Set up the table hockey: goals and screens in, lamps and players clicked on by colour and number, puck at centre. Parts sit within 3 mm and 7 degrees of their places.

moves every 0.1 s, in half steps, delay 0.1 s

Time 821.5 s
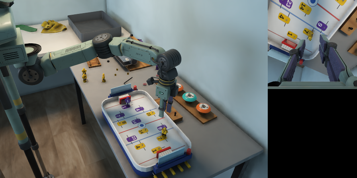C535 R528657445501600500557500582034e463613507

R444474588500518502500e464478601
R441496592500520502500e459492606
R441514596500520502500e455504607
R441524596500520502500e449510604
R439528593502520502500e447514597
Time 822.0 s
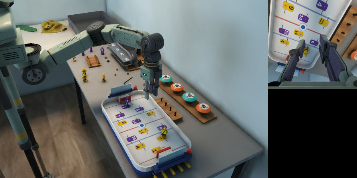C535 R515655466501600500569500572034e454610528

R439530593502520502500e441518592
R441528592500518502500e437518585
R441530594500518502500
R439530593500520502500
R439530593500520502500e423526573
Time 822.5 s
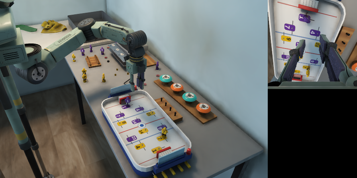C535 R500663490500600500580500560034e439614552

R441528594500520502500e418522566
R441526592502518500500
R441528592502518500500
R441528594502520502500e410528548
R441528592500520502500e407528541
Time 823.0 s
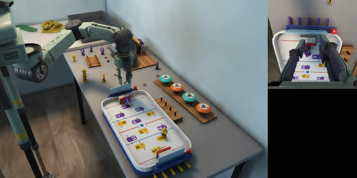C535 R484670515501600500589499545034e417622569

R441526594500520502500e404528537
R442526590500518500500e406530529
R441526592502518500500e405528523
R441528592502518500500e409530515
R441528594502520502500e408530511
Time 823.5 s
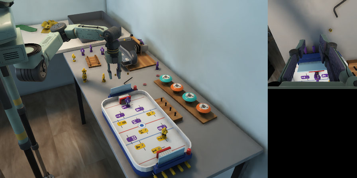C535 R469677539501600500596499529034e392629579

R441526592500520502500e411526505
R444526588500518500500e416524500
R448524581502514500500e425520496
R454520570502510500500e442518494
R466514554e456512495
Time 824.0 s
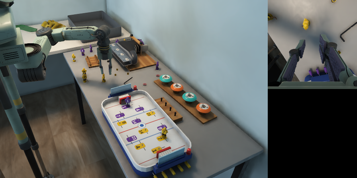C535 R455683561500600500599500514034e369637580

R478510536e472506496
R490506518
R497502505
hold
hold
R500514500500502500500
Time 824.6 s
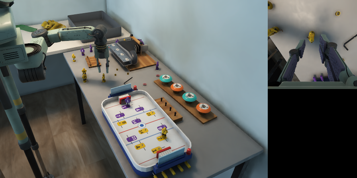C535 R451685568500600500599500513034e362638579

R498530500500504500500
R498540500500504500500
R498540500
R498530500
R500518500
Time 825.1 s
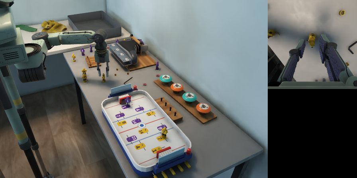C535 R450693568500600500599500510034e361643578

R500508500
hold
hold
R500500500500500500466
hold
hold
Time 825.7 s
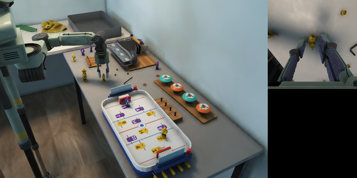C535 R450695568500600500599500510032e361644578

hold
hold
hold
hold
hold
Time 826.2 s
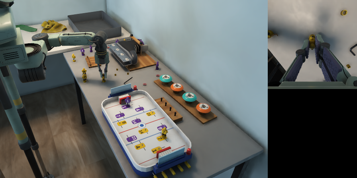C535 R450695568500600500599500510012e361644578

hold
hold
R500488500
R500468500
R503440495e508462502
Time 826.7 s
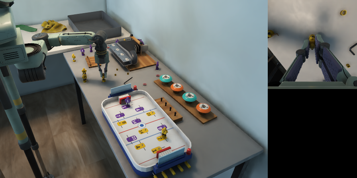C535 R450693568500600500599500510012e361644578

R506414489e510426502
R513400476e521404498
R521400458500496500500e531414497
R534412438e549436498
R541432421498496502500e564452499
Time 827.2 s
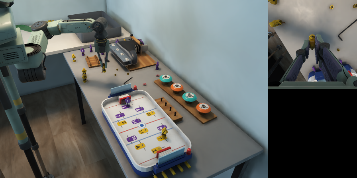C535 R455668559500600501599499512012e368624578

R549456406498496502500e576462498
R552476399500496500500e583468495
R555490397500496500500e590474491
R554500399498496500500e589478486
R555504395498496500500e592482483
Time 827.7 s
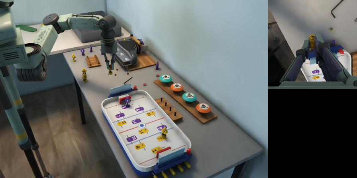C535 R466662537499600501599501515012e385616577

R555504395498496498500e595480475
R553504397500496498500e597486470
R553506397500496500500e601500466
R555506395498496500500e603500457
R555506397498494500500
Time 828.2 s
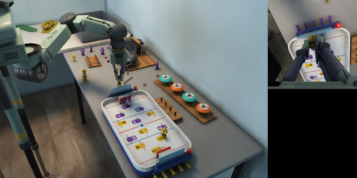C535 R480663509499600501598501519012e411612570

R552504399
R553504397500496498500e587490437
R555504395500496498500e585488428
R555504397498496498500e579492425
R555504397498496498500e576500420
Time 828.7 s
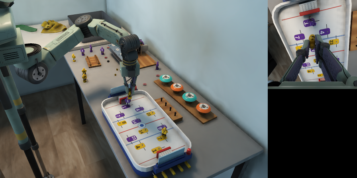C535 R494664482499600501597501523012e435610553

R554506399498496498500e571502417
R554516399500496498500e566508414
R552528401500496498500e562516411
R545546415e551526425
R534560438498498498500e536530446
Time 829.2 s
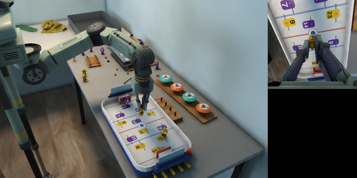C535 R508669456499600501596500526012e454612531

R522560462
R512548484
R505530497
R500514500
hold
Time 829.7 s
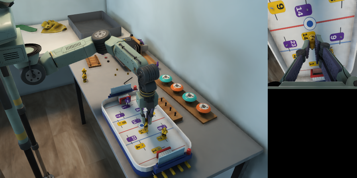C535 R512681449500600500596500527012e460618522

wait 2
R500502500
R500508500
R500512500
R498512500
R498510500
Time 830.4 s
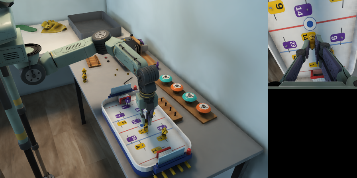C535 R512682449500600500596500527012e460619523

R500510500
R500512500
R500512500
R500512500
R500512500
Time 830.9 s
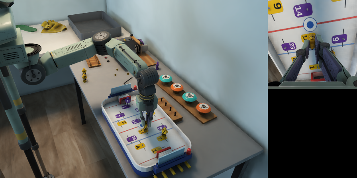C535 R511685449500600500596500527012e460621523

R500516498
R500522498e500500500
R502502500e500500500
R502500500
hold
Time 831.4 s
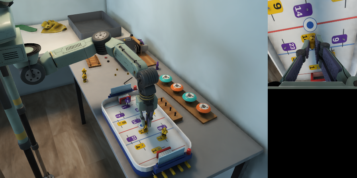C535 R511685449500600500596500527012e460621523

R500500498
R500500498500500500500
hold
R500500498500500500514
R500498498
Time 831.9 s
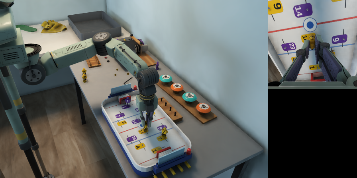C535 R512685449500600500596500527012e460621523

hold
hold
hold
R500486500
R500466500
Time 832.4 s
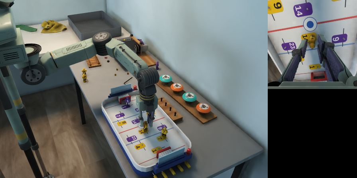C535 R512684448500600500596500527026e460621523

R496440507
R488424518500498500508e483460515
R472424543e469456540
R455444566500496500500e457466566
R445468586500492500500e445478584
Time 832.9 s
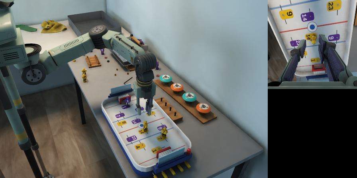C535 R508668454500600500596500528034e457614526

R440490591500490502500e438488589
R437502595500490502500e432496590
R437510595500490502500e426502586
R437512595500490502500e423506582
R437514595502490502500e418508577
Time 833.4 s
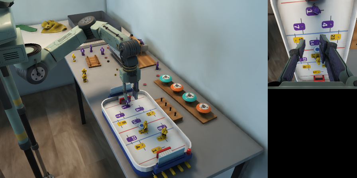C535 R491667481501600500593500537034e436611553

R437512595502490502500e414508569
R437514595500490502500e406510566
R439512593500490502500e403512561
R436512597500490502500e396516555
R439512593500490500500e396518545
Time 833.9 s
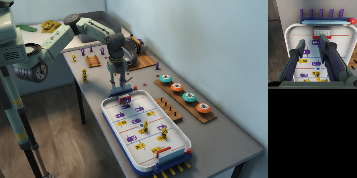C535 R476670503500600500590500544034e417613567

R439512593502490500500e394518539
R437512593502490502500e393520530
R437512595502490502500e389518523
R439512595500490500500e388522517
R439510593500490500500e392524510
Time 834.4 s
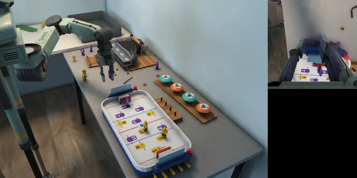C535 R459673529501600500585500553034e382619578

R437512595500490502500e391524501
R438512591502490502500e399522495
R439512593502490500500e404520488
R439510593502490500500e405520484
R437510595500490502500e414520480
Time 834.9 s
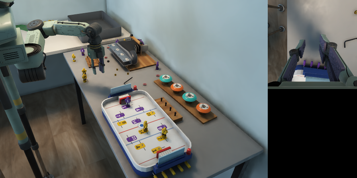C535 R444676551501600500580500559034e360625577

R439512593500490502500e425518478
R439512593502490500500e429518477
R437510593502490500500e436514474
R437510593502490500500e446514476
R437512595502490500500e454514478
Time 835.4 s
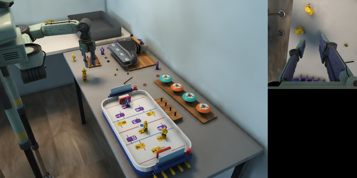C535 R428678576500600499575500566034e340630571

R439512593502490500500e461512479
R439512593500490500500e469510483
R439510593500490500500e473506484
R437510595502490500500
R439510593502490500500
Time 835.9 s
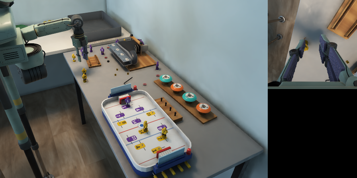C535 R412681600501600499569500573034e330633566

R439512595502490500500e495504497
R439512593502490500500
R439510593502490500500
R445510586502492500500e509502506
R453508574e512496509
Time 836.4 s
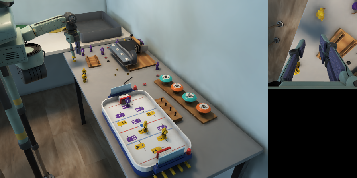C535 R396684624501600499562500579034e328635565

R463506558
R478504538
R487502522
R496500509
hold
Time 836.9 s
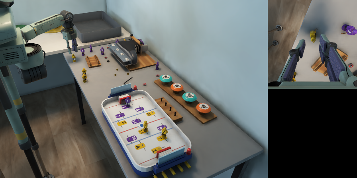C535 R389686636500600500561500579034e331635567

hold
R502504500500490500500
R500506500500482500500
R500512500500480500500
R500518500500482502500
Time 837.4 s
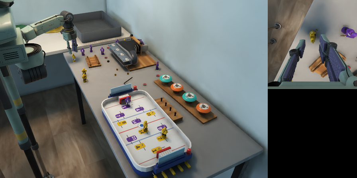C535 R389686636500600500555500584034e331636567

R500526500500488502500
R500530500500494500500
R498528500e498508500
R500524500
R500516500
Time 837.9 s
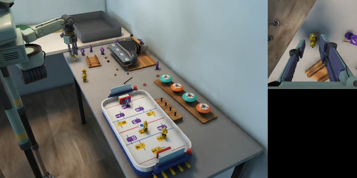C535 R389693636500600500548500588034e331639567

R500510500
hold
hold
hold
R500500500500500500466
hold
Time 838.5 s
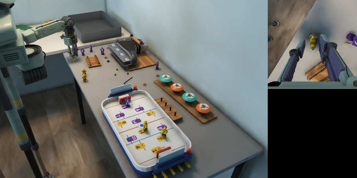C535 R389695636500600500548500588034e331640567

hold
hold
hold
hold
hold
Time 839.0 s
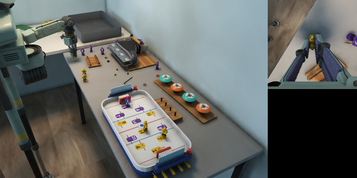C535 R389695636500600500548500588013e331640567

hold
hold
hold
R500488500
R500468500
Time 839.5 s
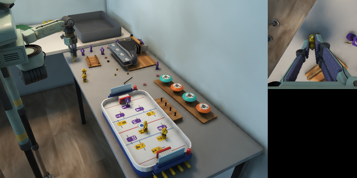C535 R389695636500600500548500588012e331639567

R506442491
R515420477e498458498
R530412455500498500500e495452495
R543422434500496500500e491458492
R553448417498494500500e491474492
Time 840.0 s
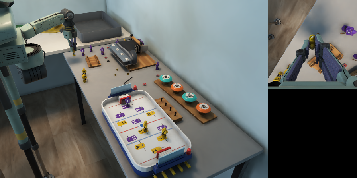C535 R392679631500600500548500588012e330632566

R561462407498492500500e495480495
R562476403498492500500e497468493
R562486403498494500500e502456492
R564490401498494500500e507462497
R565492399498492500500e514474503
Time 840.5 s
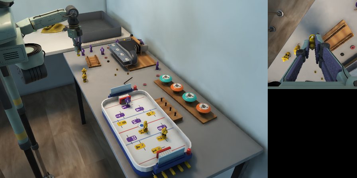C535 R406670608500600501543499590012e329623564

R564494401498492500500e521482509
R564494401498492500500e526482512
R566494400498494500500e535482518
R566492400498494500500e541480519
R566494400498492500500e549478521
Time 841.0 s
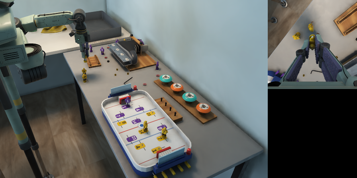C535 R424668580499600501536500593012e337616567

R564492401498492500500
R565492399498492498500e566490526
R564492403498494498500e573488524
R564494403498494500500e580478519
R565494399498492500500e589468513
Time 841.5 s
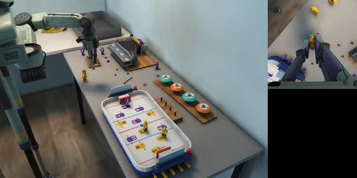C535 R440666554500600500530500595012e355611572

R564492401498492500500e594472510
R564492401498494500500e604490512
R564492403498494498500e614514514
R564494401498492498500e618510505
R564492403500492500500e616494492
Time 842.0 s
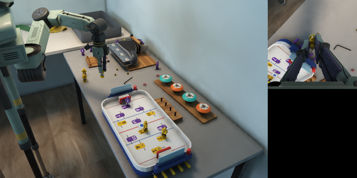C535 R455664531500600500525500597012e376608575

R564492403500494500500e624504484
R564492403500494498500e620504477
R564494401498492498500e614492463
R562492401498492500500e612496454
R562492401498494500500e613512451
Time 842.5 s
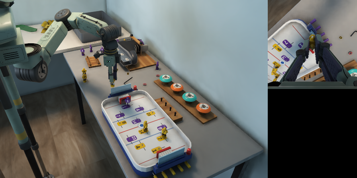C535 R473662503499600500517500598012e413607566

R564494401498494498500
R563494405500492498500
R564490403500492498500
R564492401500494498500e581486419
R564492401498494498500e574486414
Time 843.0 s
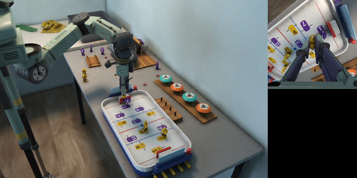C535 R488660480499600500512500599012e435607552

R563492405498492498500e568492412
R564492403498492498500e565496406
R564494403500494498500e560500402
R564494401500494498500e555504395
R566496404498492498500e547508394
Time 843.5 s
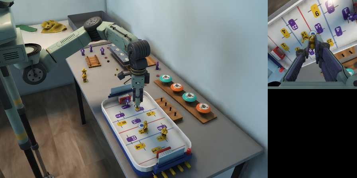C535 R504658454499600500506500600012e453605528

R566504404498492498500e542514390
R563514407498494498500e536520389
R560532413500494498500e529530394
R556556422e525542403
R541576443e519546432
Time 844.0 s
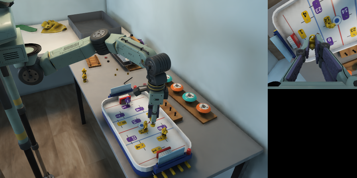C535 R521662427499600500499500600012e464613493

R525582471498498498500e513542470
R512574490
R506556499
R502534500
R502512502
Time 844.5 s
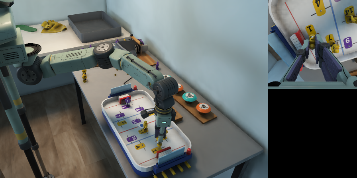C535 R525679420499600500498500600012e467620489

hold
hold
hold
R500502500
R500506500
R500512502
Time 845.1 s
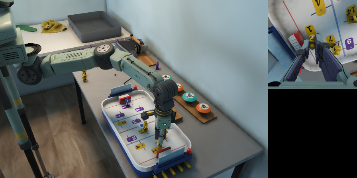C535 R525681421500600500498500600012e467621489

R500512502
R500512500
R500512498
R500512500
R502514502
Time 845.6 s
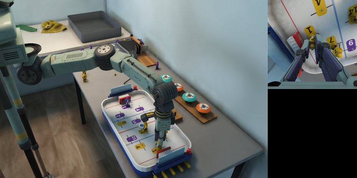C535 R525684421499600500498500600012e467623490

R502512502
R502512500
R502514500
R502520500
R502522500
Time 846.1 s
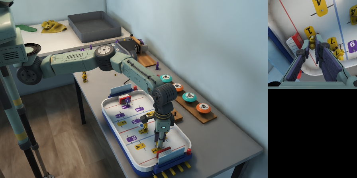C535 R525685421500600499498501600012e467624490

R502502500500500500500
R502500500
hold
hold
hold
hold
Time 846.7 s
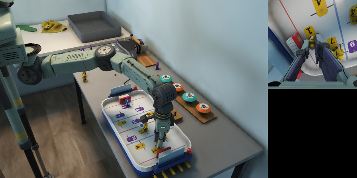C535 R525685421500600499498501600012e467624491

R502498500502500500514
hold
hold
hold
R500496498
R500480498
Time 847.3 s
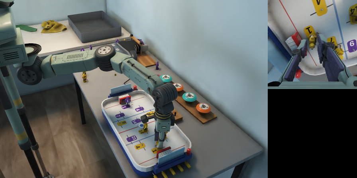C535 R525685421500600500498500600026e467624490

R500460500
R497432505
R492410510500500498508e491452506
R479402530e485442532
R464412552e481444559
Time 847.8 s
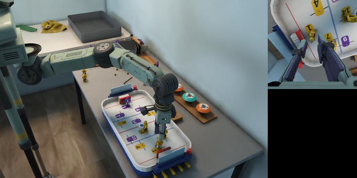C535 R524669422501600500498500600030e465615492

R452438573500498502500e479458588
R443464586e474468603
R439486593e466478613
R437502595e462486610
R434512596502498502500e456494609
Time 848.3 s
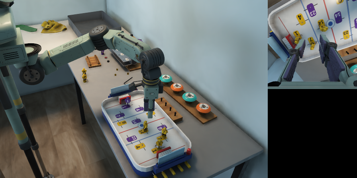C535 R513658440501600500497500600034e459607513

R436516597e451498604
R437520595e446502599
R436520597e439504595
R435520594e434506590
R437518593500498502500e429508585
